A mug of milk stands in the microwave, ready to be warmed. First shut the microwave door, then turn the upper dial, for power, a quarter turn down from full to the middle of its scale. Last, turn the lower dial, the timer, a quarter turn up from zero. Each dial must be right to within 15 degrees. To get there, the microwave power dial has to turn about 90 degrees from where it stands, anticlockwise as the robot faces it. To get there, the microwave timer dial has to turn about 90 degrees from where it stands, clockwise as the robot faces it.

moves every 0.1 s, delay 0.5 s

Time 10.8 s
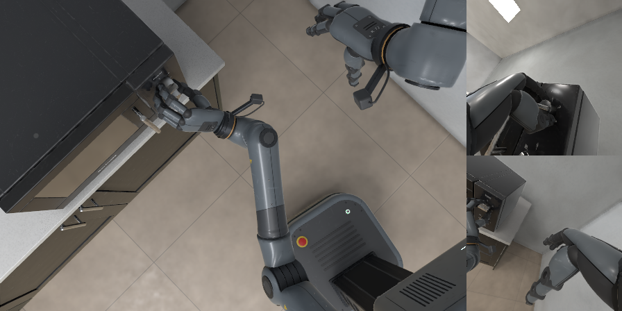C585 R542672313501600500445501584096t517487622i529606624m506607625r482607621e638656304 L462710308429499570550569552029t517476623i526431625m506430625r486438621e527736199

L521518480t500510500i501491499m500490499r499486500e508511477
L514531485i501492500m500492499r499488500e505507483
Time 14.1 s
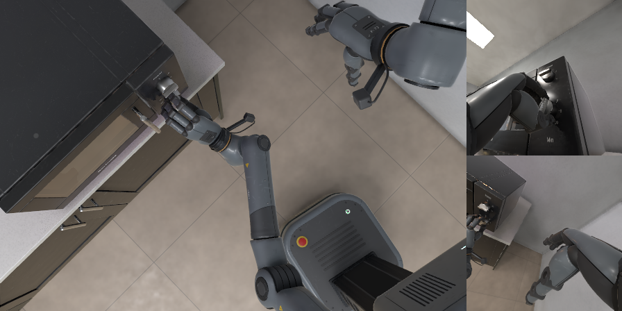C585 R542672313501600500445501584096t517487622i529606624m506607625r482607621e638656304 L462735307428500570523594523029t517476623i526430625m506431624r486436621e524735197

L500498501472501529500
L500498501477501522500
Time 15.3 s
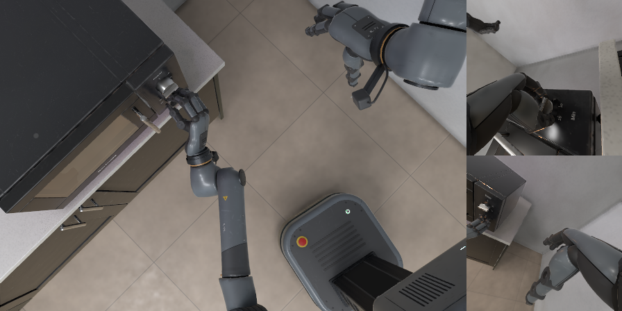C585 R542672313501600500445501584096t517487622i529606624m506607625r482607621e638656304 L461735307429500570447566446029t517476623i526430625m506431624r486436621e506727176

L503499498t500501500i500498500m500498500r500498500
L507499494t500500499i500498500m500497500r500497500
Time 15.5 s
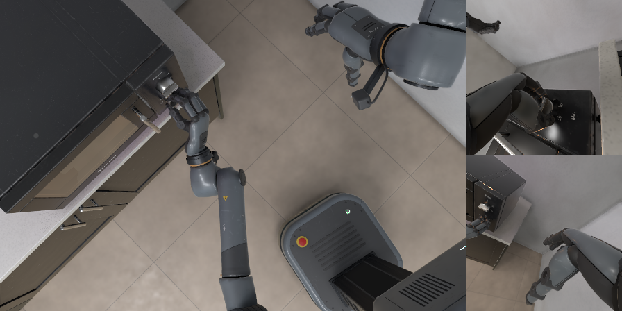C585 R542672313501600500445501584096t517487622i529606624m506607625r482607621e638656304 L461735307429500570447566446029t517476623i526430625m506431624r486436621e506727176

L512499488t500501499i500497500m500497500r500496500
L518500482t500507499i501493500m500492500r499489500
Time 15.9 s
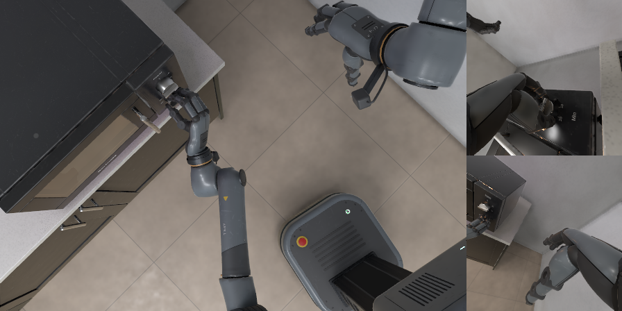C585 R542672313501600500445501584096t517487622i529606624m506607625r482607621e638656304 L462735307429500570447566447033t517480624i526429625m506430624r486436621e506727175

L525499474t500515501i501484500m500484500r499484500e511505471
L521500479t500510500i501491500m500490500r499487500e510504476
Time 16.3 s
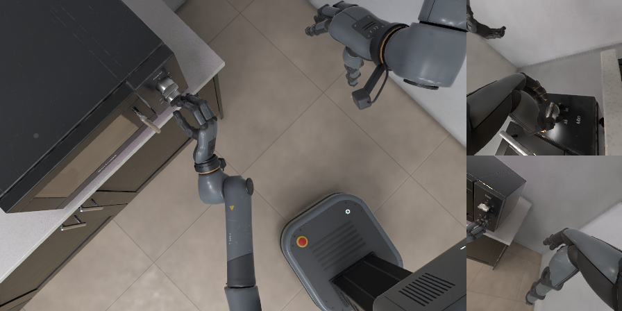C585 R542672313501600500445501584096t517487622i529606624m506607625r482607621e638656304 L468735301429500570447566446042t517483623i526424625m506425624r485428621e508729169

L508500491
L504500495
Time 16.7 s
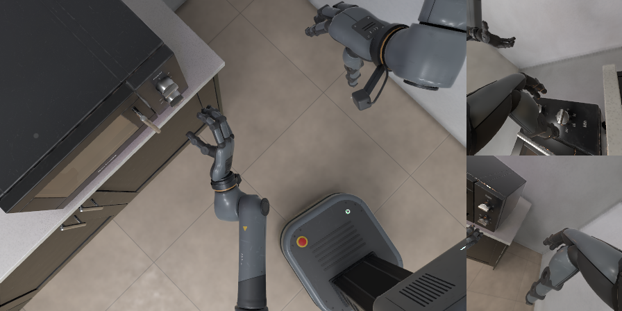C585 R542672313501600500445501584096t517487622i529606624m506607625r482607621e638656304 L478735291429500570447566446075t517499624i528408625m506407625r483409622e513732157

hold
hold
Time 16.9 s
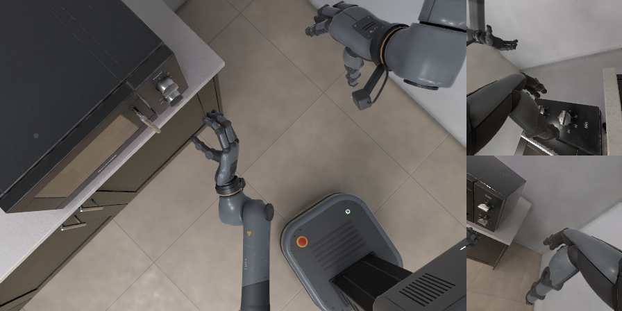C585 R542672313501600500445501584096t517487622i529606624m506607625r482607621e638656304 L480735289429500570447566447076t517500623i528408625m506407625r483407621e514732154

hold
hold
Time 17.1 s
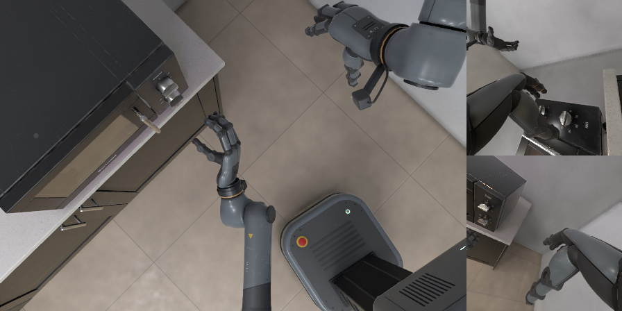C585 R542672313501600500445501584096t517487622i529606624m506607625r482607621e638656304 L481735288429500570447566447076t517500623i528408625m506407625r483407621e515732152

hold
hold
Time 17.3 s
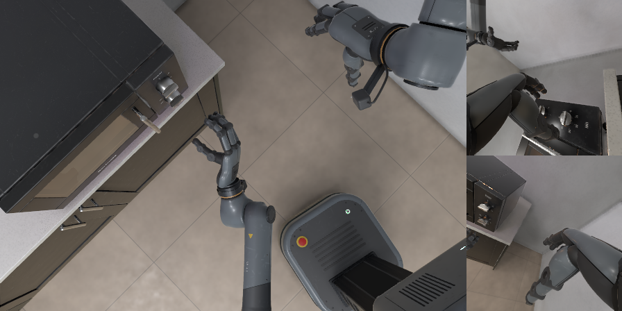C585 R542672313501600500445501584096t517487622i529606624m506607625r482607621e638656304 L481735288429500570447566447076t517500623i528408625m506407625r483407621e515732152

hold
hold
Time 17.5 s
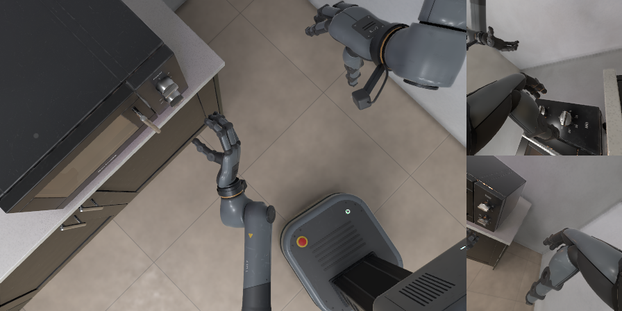C585 R542672313501600500445501584096t517487622i529606624m506607625r482607621e638656304 L481735288429500570447566447076t517500623i528408625m506407625r483407621e515732152

hold
hold
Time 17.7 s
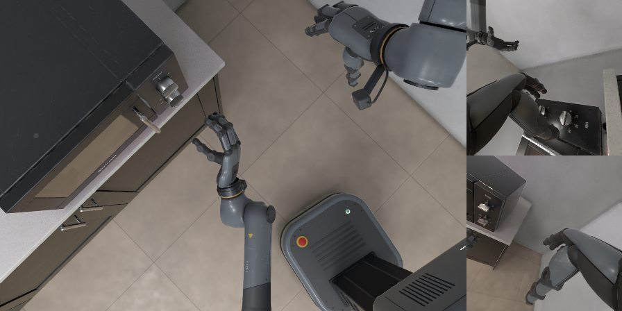C585 R542672313501600500445501584096t517487622i529606624m506607625r482607621e638656304 L481735288429500570447566447076t517500623i528408625m506407625r483407621e515732152

hold
hold
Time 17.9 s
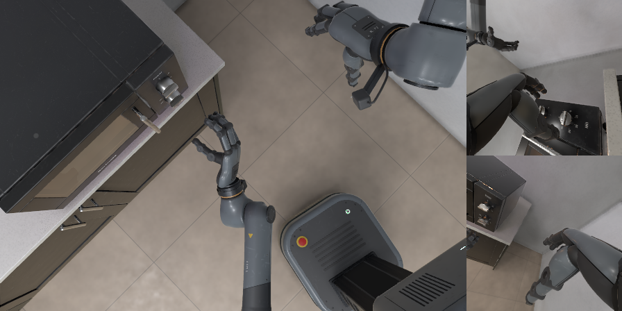C585 R542672313501600500445501584096t517487622i529606624m506607625r482607621e638656304 L481735288429500570447566447076t517500623i528408625m506407625r483407621e515732152

hold
hold
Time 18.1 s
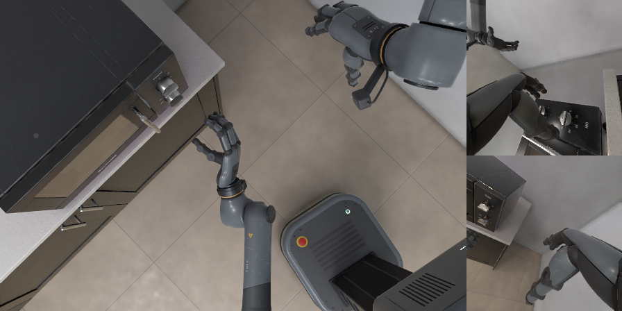C585 R542672313501600500445501584096t517487622i529606624m506607625r482607621e638656304 L481735288429500570447566447076t517500623i528408625m506407625r483407621e515732152

hold
hold
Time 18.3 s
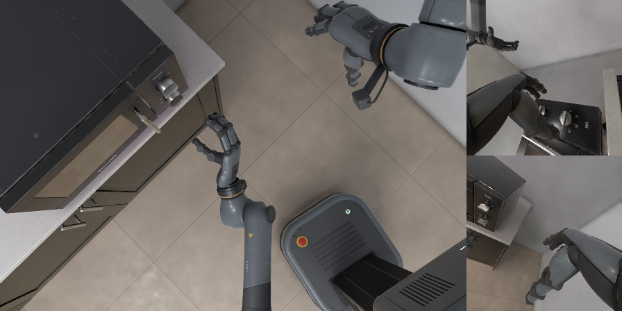C585 R542672313501600500445501584096t517487622i529606624m506607625r482607621e638656304 L481735288429500570447566447076t517500623i528408625m506407625r483407621e515732152

hold
hold
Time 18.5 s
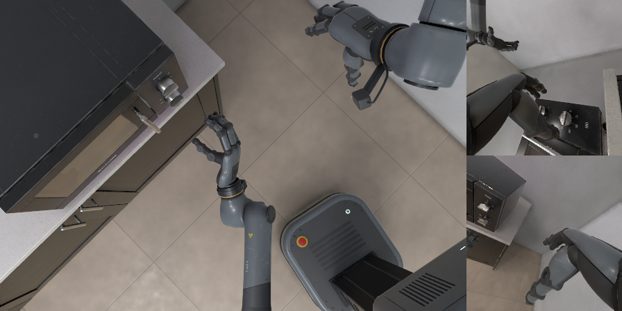C585 R542672313501600500445501584096t517487622i529606624m506607625r482607621e638656304 L481735288429500570447566447076t517500623i528408625m506407625r483407621e515732152

hold
hold
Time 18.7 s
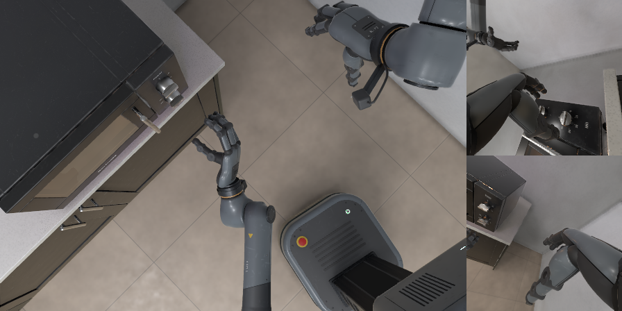C585 R542672313501600500445501584096t517487622i529606624m506607625r482607621e638656304 L481735288429500570447566447076t517500623i528408625m506407625r483407621e515732152

hold
hold
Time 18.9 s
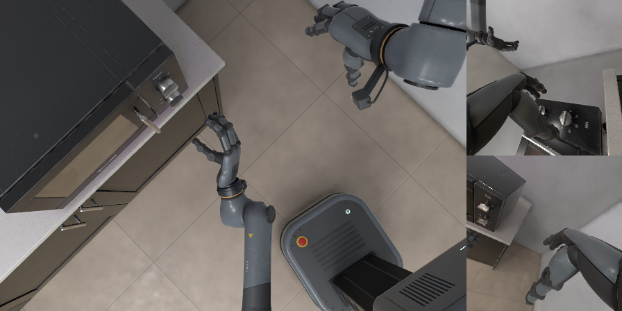C585 R542672313501600500445501584096t517487622i529606624m506607625r482607621e638656304 L481735288429500570447566447076t517500623i528408625m506407625r483407621e515732152

hold
hold
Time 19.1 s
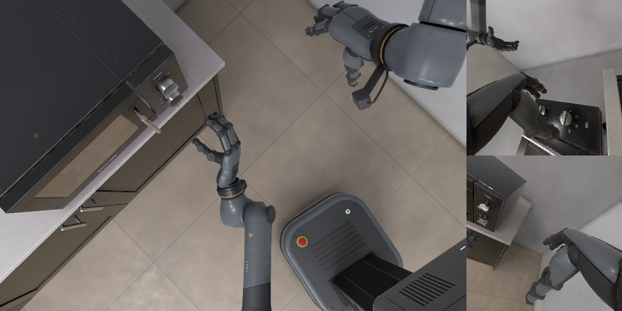C585 R542672313501600500445501584096t517487622i529606624m506607625r482607621e638656304 L481735288429500570447566447076t517500623i528408625m506407625r483407621e515732152

hold
hold
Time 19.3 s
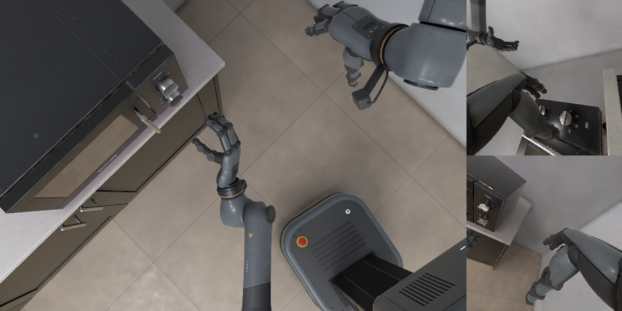C585 R542672313501600500445501584096t517487622i529606624m506607625r482607621e638656304 L481735288429500570447566447076t517500623i528408625m506407625r483407621e515732152

hold
hold
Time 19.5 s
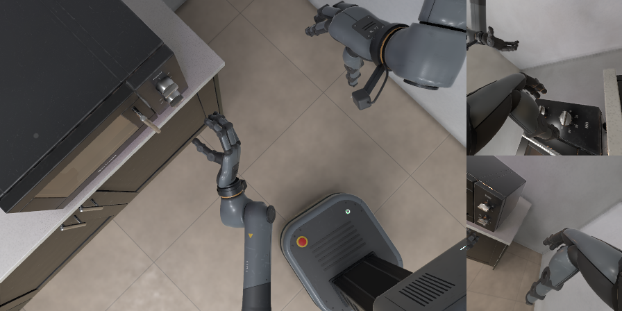C585 R542672313501600500445501584096t517487622i529606624m506607625r482607621e638656304 L481735288429500570447566447076t517500623i528408625m506407625r483407621e515732152

hold
hold
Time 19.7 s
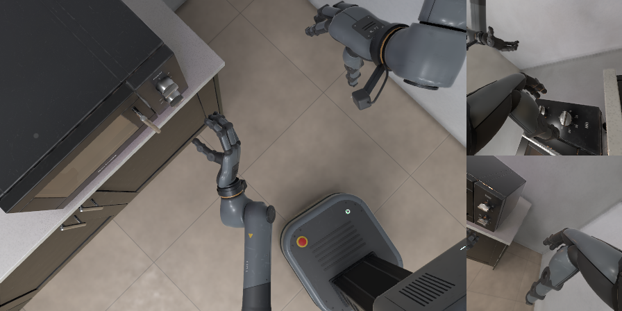C585 R542672313501600500445501584096t517487622i529606624m506607625r482607621e638656304 L481735288429500570447566447076t517500623i528408625m506407625r483407621e515732152

hold
hold
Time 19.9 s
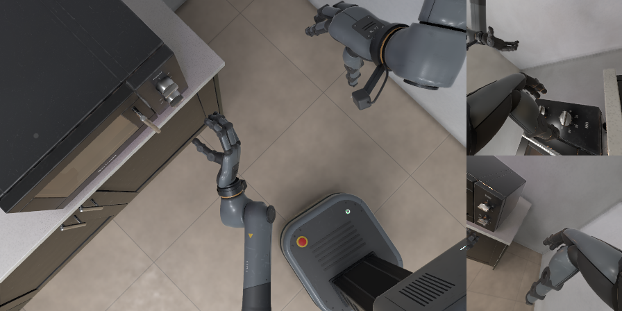C585 R542672313501600500445501584096t517487622i529606624m506607625r482607621e638656304 L481735288429500570447566447076t517500623i528408625m506407625r483407621e515732152

hold
hold
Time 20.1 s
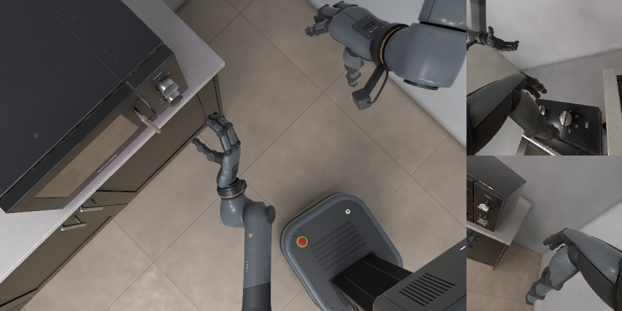C585 R542672313501600500445501584096t517487622i529606624m506607625r482607621e638656304 L481735288429500570447566447076t517500623i528408625m506407625r483407621e515732152

hold
hold
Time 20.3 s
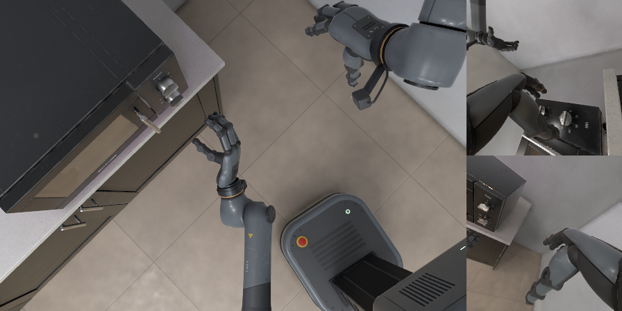C585 R542672313501600500445501584096t517487622i529606624m506607625r482607621e638656304 L481735288429500570447566447076t517500623i528408625m506407625r483407621e515732152

hold
hold
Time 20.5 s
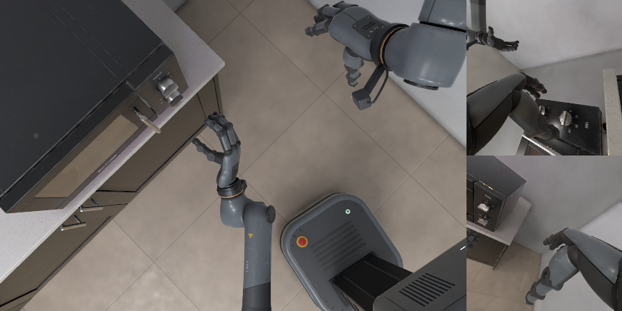C585 R542672313501600500445501584096t517487622i529606624m506607625r482607621e638656304 L481735288429500570447566447076t517500623i528408625m506407625r483407621e515732152

hold
hold
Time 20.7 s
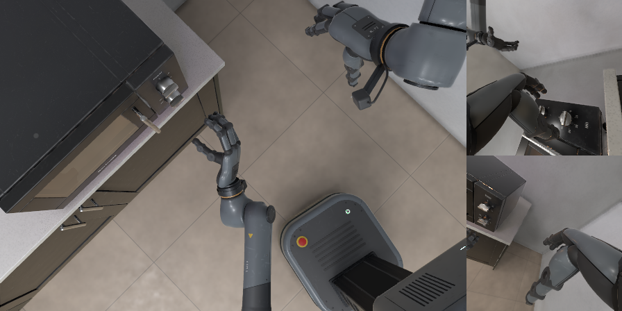C585 R542672313501600500445501584096t517487622i529606624m506607625r482607621e638656304 L481735288429500570447566447076t517500623i528408625m506407625r483407621e515732152

hold
hold
